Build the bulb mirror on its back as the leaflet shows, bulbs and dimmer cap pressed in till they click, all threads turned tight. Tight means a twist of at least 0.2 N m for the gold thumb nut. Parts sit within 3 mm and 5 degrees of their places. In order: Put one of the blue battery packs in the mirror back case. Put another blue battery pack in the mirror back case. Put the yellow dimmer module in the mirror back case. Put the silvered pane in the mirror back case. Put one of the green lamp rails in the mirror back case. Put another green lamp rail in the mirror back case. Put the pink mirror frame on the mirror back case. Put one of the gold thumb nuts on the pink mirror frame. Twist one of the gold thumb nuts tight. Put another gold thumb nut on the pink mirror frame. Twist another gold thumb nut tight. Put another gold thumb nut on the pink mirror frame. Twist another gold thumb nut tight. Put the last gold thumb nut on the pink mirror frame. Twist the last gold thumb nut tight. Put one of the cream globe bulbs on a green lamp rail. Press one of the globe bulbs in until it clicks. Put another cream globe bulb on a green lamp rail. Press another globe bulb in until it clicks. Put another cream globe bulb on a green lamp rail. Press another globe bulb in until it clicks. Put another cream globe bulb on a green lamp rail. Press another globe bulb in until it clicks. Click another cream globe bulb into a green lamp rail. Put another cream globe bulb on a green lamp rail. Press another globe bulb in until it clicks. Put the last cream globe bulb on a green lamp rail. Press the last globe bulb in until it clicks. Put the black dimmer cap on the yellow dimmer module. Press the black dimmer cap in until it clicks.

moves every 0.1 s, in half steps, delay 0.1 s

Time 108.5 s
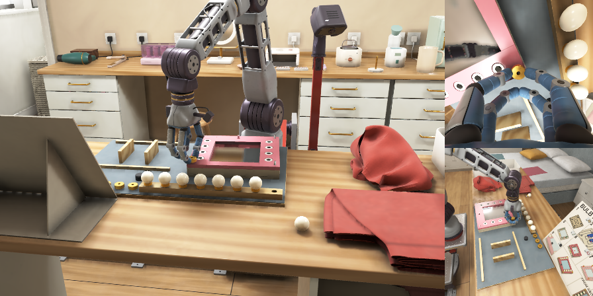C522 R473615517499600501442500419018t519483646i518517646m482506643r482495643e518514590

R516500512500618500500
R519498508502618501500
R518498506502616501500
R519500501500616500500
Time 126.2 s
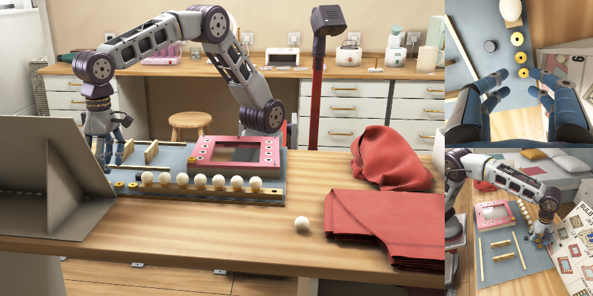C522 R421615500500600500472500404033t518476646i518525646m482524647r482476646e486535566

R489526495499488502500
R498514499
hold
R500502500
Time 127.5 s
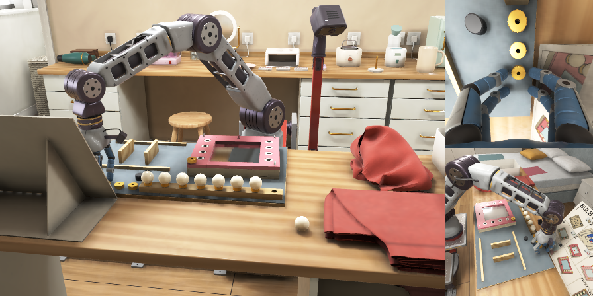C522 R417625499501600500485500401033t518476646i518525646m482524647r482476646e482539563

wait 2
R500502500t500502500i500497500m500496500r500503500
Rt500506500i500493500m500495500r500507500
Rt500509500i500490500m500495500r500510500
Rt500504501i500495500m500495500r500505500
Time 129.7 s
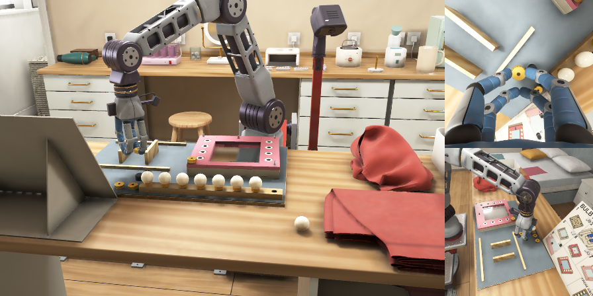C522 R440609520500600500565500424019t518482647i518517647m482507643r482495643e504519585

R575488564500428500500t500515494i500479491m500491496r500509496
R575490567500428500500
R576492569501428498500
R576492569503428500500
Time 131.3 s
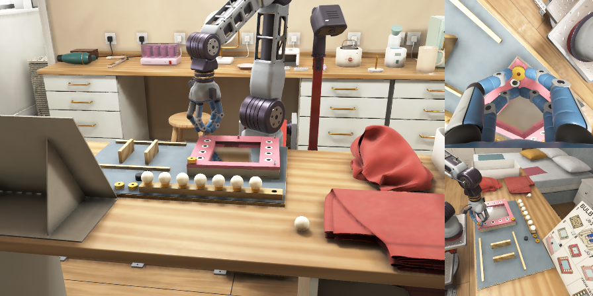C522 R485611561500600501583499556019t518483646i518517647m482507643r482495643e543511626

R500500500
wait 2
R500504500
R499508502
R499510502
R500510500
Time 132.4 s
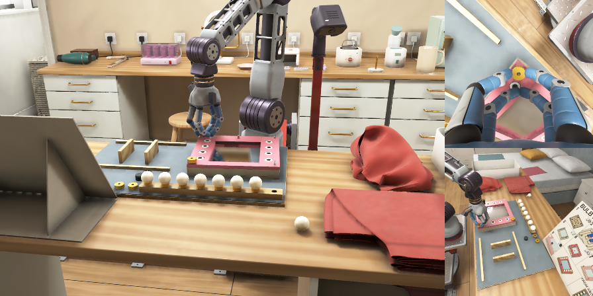C522 R485615561500600501583499556019t518483646i518517647m482507643r482495643e542511624

hold
R498502499500512500500
R497502498500532500500
R491502496500568500500
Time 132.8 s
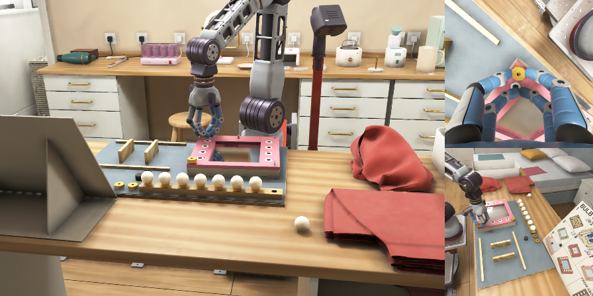C522 R484615561500600501588500547019t518482646i518517646m482507643r482495643e542511624

R485502497500600500500
R481502499500616500500
R482502502499618502500
R484502506499618502500
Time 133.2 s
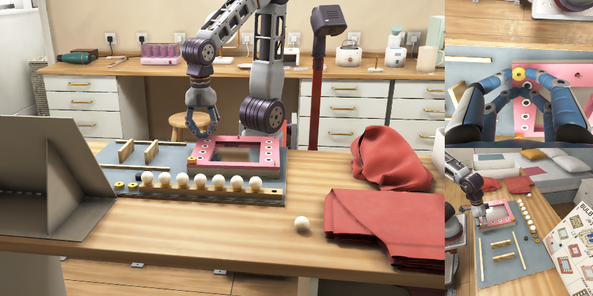C522 R481615561500600501598500480019t518483646i518517647m482507643r482495643e540511622

R483502510500620500500
R486502512500620500500
R489502515499620502500
R493502517500620503500
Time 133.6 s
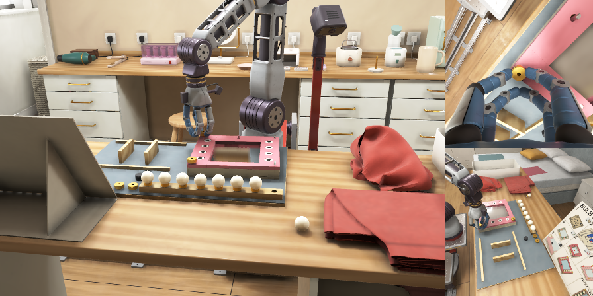C522 R478615563500600501537501407019t518483646i518518647m482507643r482495643e540511621

R497502518502620501500
R502502518500618500500
R504502518499618502500
R510502517500620500500
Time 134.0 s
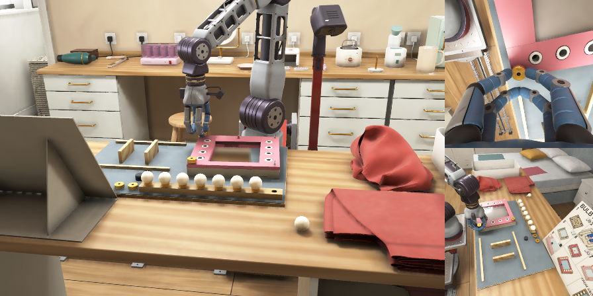C522 R478615567500600501462501407019t518483646i518517646m482507643r482495643e542511622

R512502514500620500500
R515502511502620501500
R517502507502618501500
R519502504500618500500
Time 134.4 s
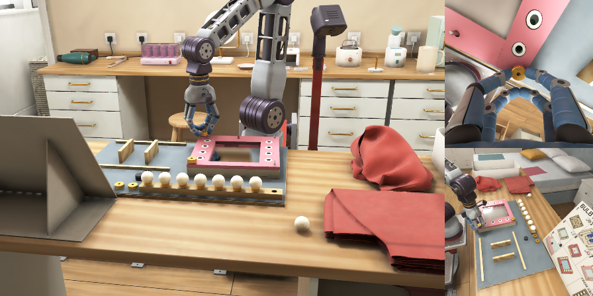C522 R481615569500600501402500481019t518483646i518517646m482507643r482495643e546512626

R518502498500620500500
R518502496502620501500
R516502492502618501500
R514502488500618500500
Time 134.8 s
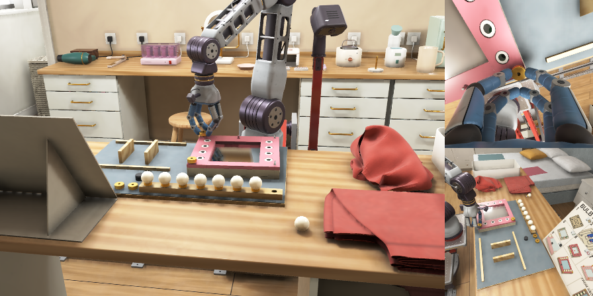C522 R485615569500600501417499555019t518483646i518517646m482507643r482495643e547512628

R511502485500618500500
R507502483500620500500
R503502482500618500500
R500502483500612500500
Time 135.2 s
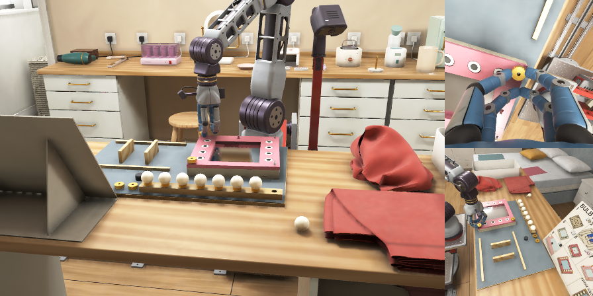C522 R487615565500600501490499599019t518483646i518517646m482507643r482495643e546512628

R498502486500600500500
R497502490500562500500
hold
R500502500
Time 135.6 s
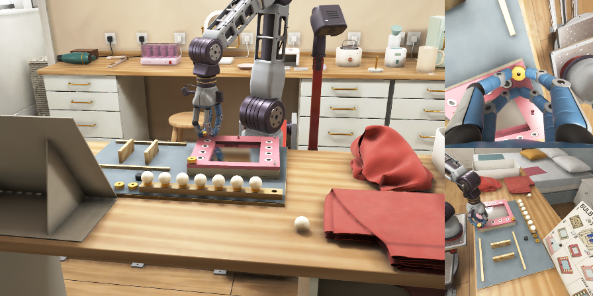C522 R486615563500600501546499589019t518483646i518517646m482507643r482495643e543511626

R500502500500500500500
hold
hold
R502502501498494499500t500511496i500485495m500494497r500506497
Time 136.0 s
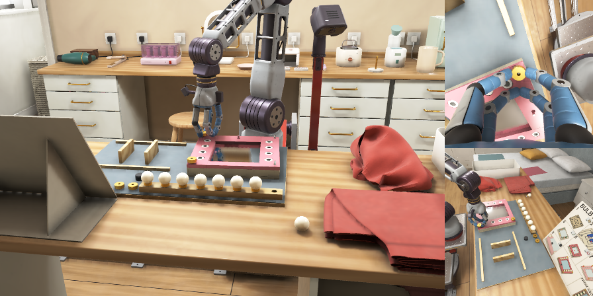C522 R486615563499600501547499588019t518483646i518517646m482507643r482495643e543511626

R500502503498482499500t500504499i500495499m500498499r500502499
R503502510501444498500t500499500i500501500m500501500r500499500
R504500515501404498500
R502500518500386500500t500499500i500501500m500501500r500499500
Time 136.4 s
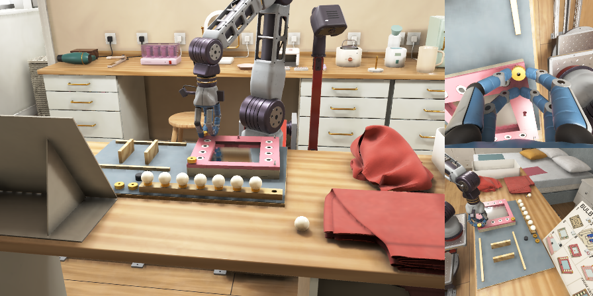C522 R487615564500600501520499598021t518481647i518518647m482508643r482494643e544512627

R497500518500384500500t500499500i500501500m500501500r500499500
R494500515500384500500t500498500i500503500m500503500r500497500
R489500515500384500500t500496499i500504499m500504500r500496500
R488498513500384500500t500497499m500507501r500492501
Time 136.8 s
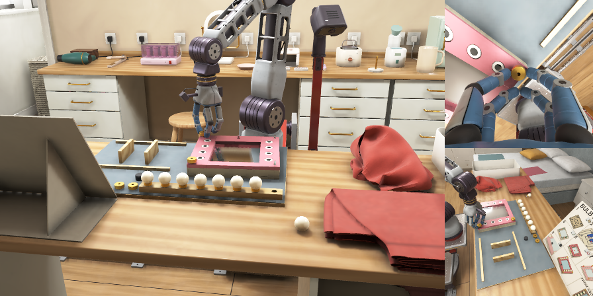C522 R486615568500600501439499579025t518479647i518520647m482510643r482492643e546512628

R486498509501384498500t500499500i500501500m500508503r500489503
R484498506501384498500m500508503r500490503
R482500502500384500500m500506502r500492502
R481500499500384500500m500504501
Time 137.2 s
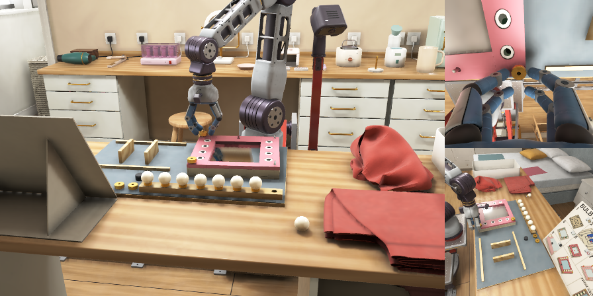C522 R483615570500600501400500505029t518477647i518522646m482518646r482482646e546512627

R482500494500384500500
R484500491500384500500
R487500488500384500500
R491500486501384498500m500501500
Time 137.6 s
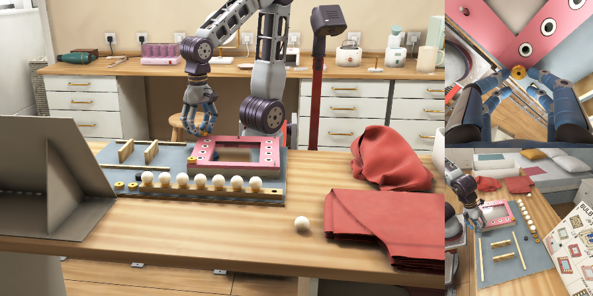C522 R479615568500600501431501427029t518478647i518522647m482521646r482479646e544511624

R494500484501384498500
R497500483500384500500
R500500483498384499500
R503498482498384499500
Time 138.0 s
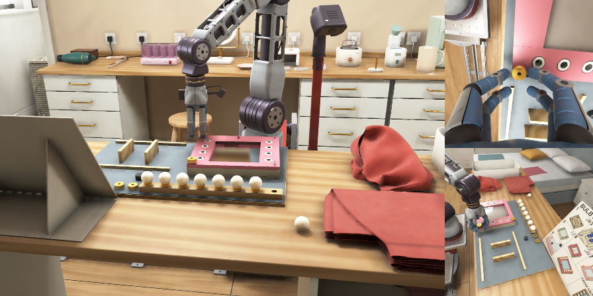C522 R478615565500600501511501401029t518478647i518522647m482522646r482478646e541511622

R507498483500384500500
R512500487500384500500
R515500489500384500500
R516500492500384500500
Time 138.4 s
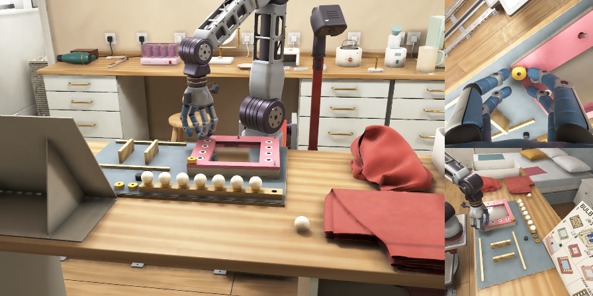C522 R480615561500600501588501453029t518478647i518522647m482522646r482478646e540511622

R516500494500384500500
R516500499501390498500
R515500503501404498500
R510500503498440499500
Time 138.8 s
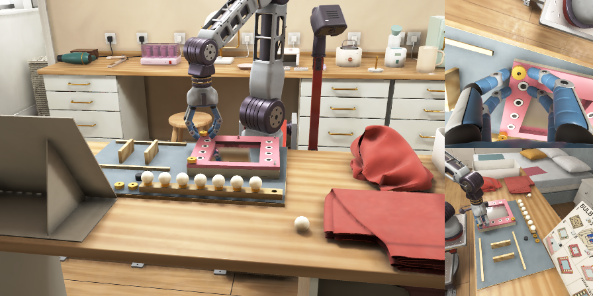C522 R483615561500600502595500530029t518478647i518522647m482522646r482478646e541511623

hold
R500500500
hold
Rt500502500i500498500m500499500
Rt500505500i500495500m500496500r500504500
R500500500500504500500t500505500
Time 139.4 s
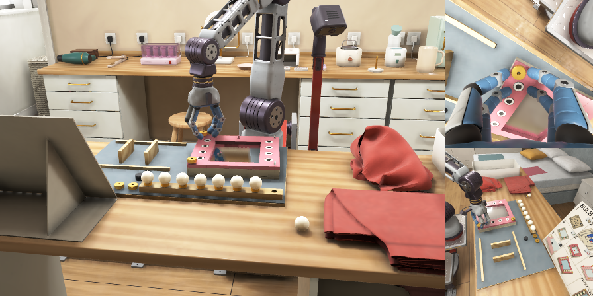C522 R484614561500600501592500539027t518479647i518521647m482522646r482479646e542511624

R498500499500508500500t500505500i500495500m500496500
R497500498500520500500t501500500i500499500m500495500r500504501
R492500497500556500500t500502499i500498499m500499500r500499500
R485502497502594501500t500507498i500490497m500493498r500507498
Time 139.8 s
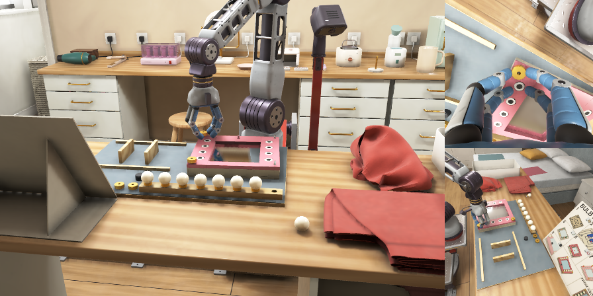C522 R484614561500600501595500532021t518482647i518519647m482517646r482482646e541511624

R480502500502612501500t500513495i500483493m500487494r500513494
R482500504500616500500t500515494i500479491m500483492r500518492
R484500508499616502500i500478491m500487494r500513494
R485500511500616500500t500515494r500508497
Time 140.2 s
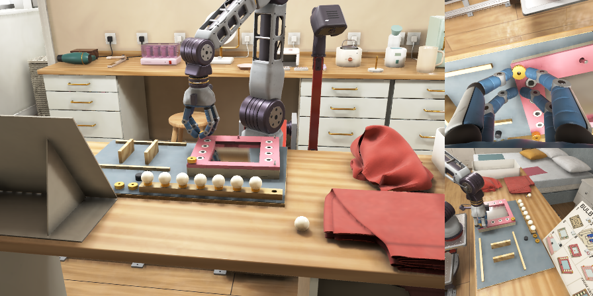C522 R480615561500600501585500448018t518483646i518518646m482506642r482494642e540511621

R487498515500616500500
R490500517500616500500
R494500518502616501500
R499498519502616501500
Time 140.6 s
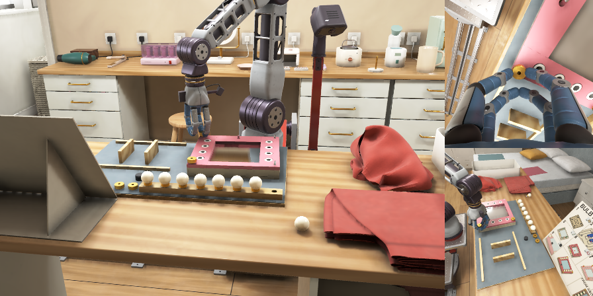C522 R478615564501600501527501404018t518484646i518518646m482506642r482494642e540511621

R503498520500616503500
R507500517499616502500
R509500514500614500500
R512498514500614500500
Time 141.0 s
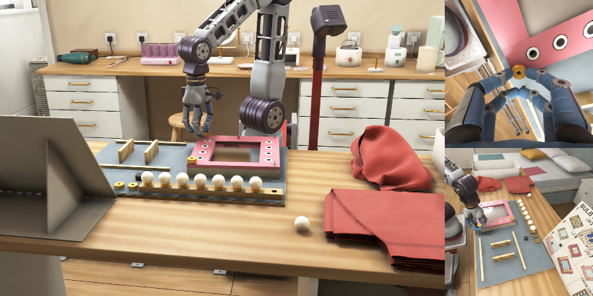C522 R478615568500600501444501417018t518484646i518518646m482506642r482494642e543511623

R515498511502616501500
R517500507502616501500
R518500503500616500500
R518500498500616500500
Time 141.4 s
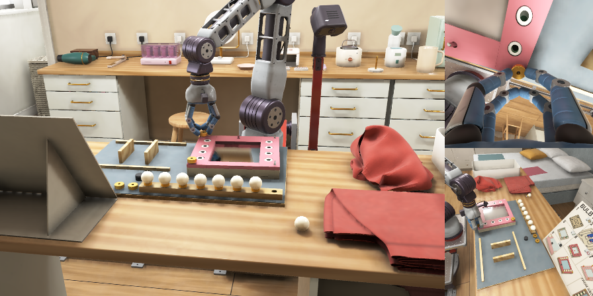C522 R482615570500600501401500488018t518483647i518517646m482506642r482494642e546512626

R518500496500616500500
R516500492500616500500
R514500488502616501500
R511500485502616501500
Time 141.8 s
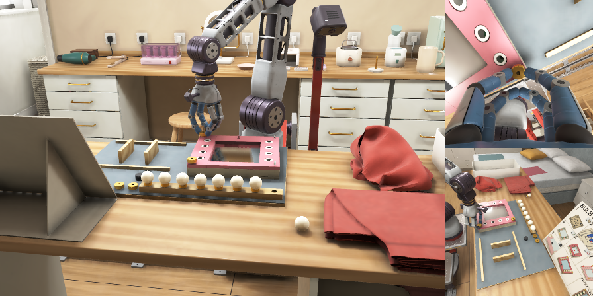C522 R485615569500600501426500567018t518483647i518517646m482506642r482494642e547512628

R507500483500616500500
R503500482500616500500
R500500483500610500500
R496500485502598501500
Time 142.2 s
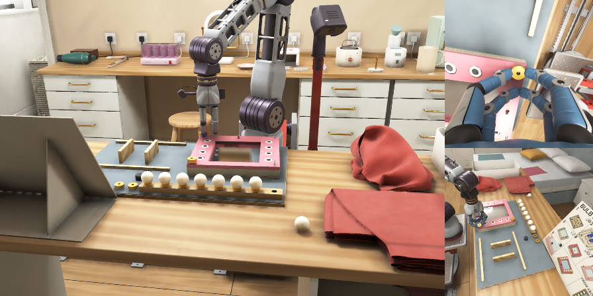C522 R487615565500600501503499600018t518483647i518517646m482506642r482494642e545512627

R497500490502560501500
R500500497500522500500
hold
hold
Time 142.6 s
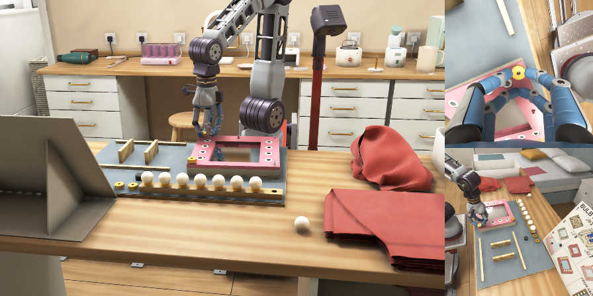C522 R486615563500600501547499588018t518483647i518517646m482506642r482494642e543511626

R502500501500494500500t500508498i500489497m500496499r500504499
R502500504500482500500t500501500i500499500m500499500r500501500
R503500510500444500500t500499500i500501500m500501500r500499500
R504500515500406500500
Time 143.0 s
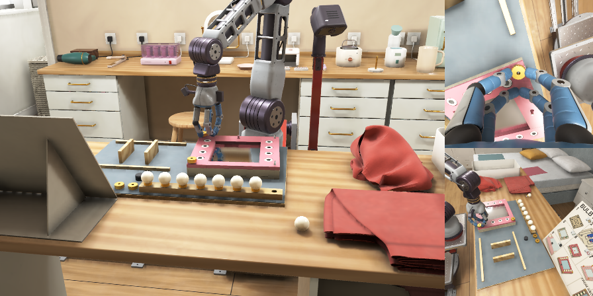C522 R487615563500600501542499591019t518482647i518518647m482506643r482494643e544511626

R500500520500386500500t500499499i500501499m500501499r500499499
R496500519500382500500i500501500m500501500r500499500
R493500517500382500500t500497499i500504500m500504500r500496500
R489500515500384500500
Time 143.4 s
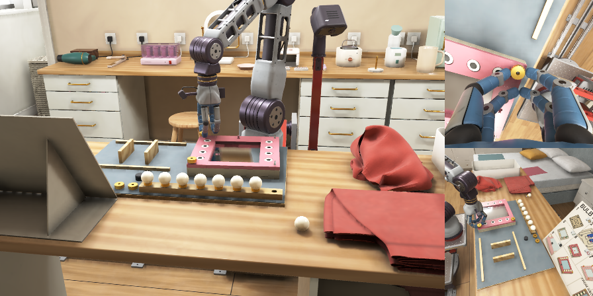C522 R487615567500600501467499594023t518480647i518519646m482508642r482492642e546512628

R485500514501382498500i500502500m500505501r500495501
R483500510501382498500t500500501m500507503r500492503
R481500506500382500500t500501500m500508503r500492503
R482498502500382500500t500501500m500508503r500492503
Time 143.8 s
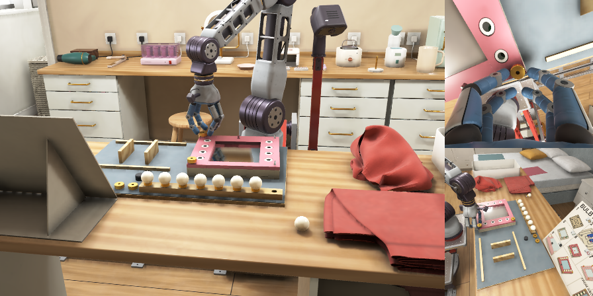C522 R483615570500600501403500525029t518477647i518522647m482514644r482485644e547512627

R482500497500382500500
R483500493500382500500m500504501
R483500490500384500500r500498501
R485500487500384500500
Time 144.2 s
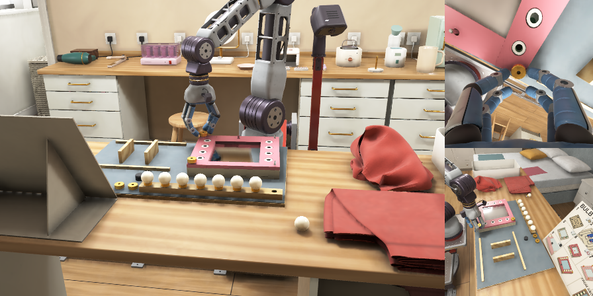C522 R480615569500600501413501451028t518478646i518522647m482520646r482480646e545511625

R489500485500382500500r500499500
R494500481500382500500
R497500480500382500500
R501500481501382498500
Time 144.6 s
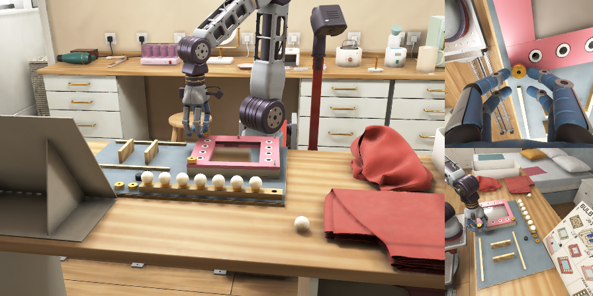C522 R477615565500600501492501400028t518478646i518522647m482522646r482478647e541511622

R506500482501384498500
R510500483498384499500
R515500486498382499500
R517500490500382500500
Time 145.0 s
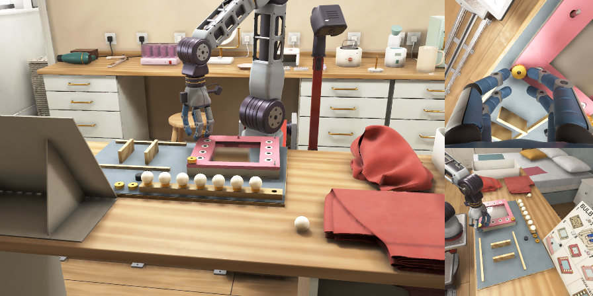C522 R479615562500600501571501430028t518478646i518522647m482522646r482478646e540511621

R517500493500382500500
R518500496500384500500
R517500500500390500500
R516500504500402500500
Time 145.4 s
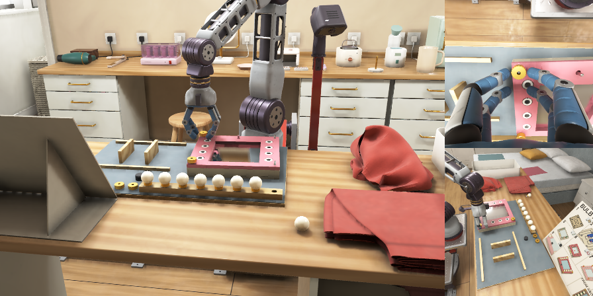C522 R483615560500600501600500509028t518478646i518522647m482522646r482478646e541511623

R509500504501440498500
R503500502501478498500
hold
hold
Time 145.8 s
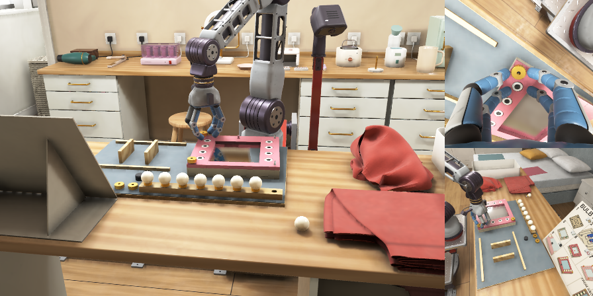C522 R484615561500600502589499545028t518478646i518522647m482522646r482478646e541511624

R500502500500502500500t500501500i500498500m500499500r500501500
R498502499500504500500t500505500i500495500m500496500r500505500
R498500499500508500500
R497500498500520500500t500505500i500495500m500496500r500505500
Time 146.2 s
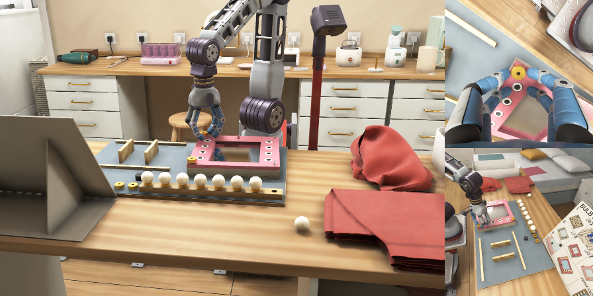C522 R484615561500600502590499543023t518481646i518519647m482520646r482480647e541511624

R492500497500558500500t501500500i500500499m500496500r500504500
R485500497500594500500t500503499i500496498m500498499r500503499
R481500499499612502500t500508497i500488496m500491497r500509496
R480500503499616502500t500514495i500481493m500485494r500516493
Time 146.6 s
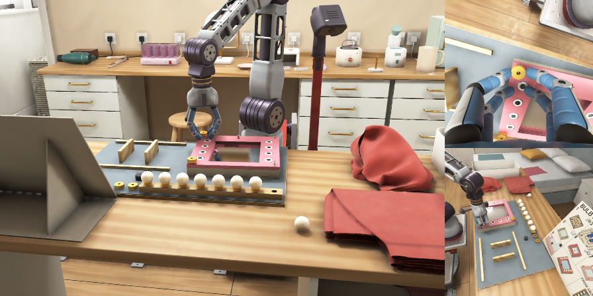C522 R482615560500600501600500494021t518482647i518519646m482516646r482485646e540511622

R483500507500618500500t500514494i500479492m500484493r500516493
R485500511500618500500t500515494i500479492
R487500515502616501500m500492497
R490500517502616501500m500492497
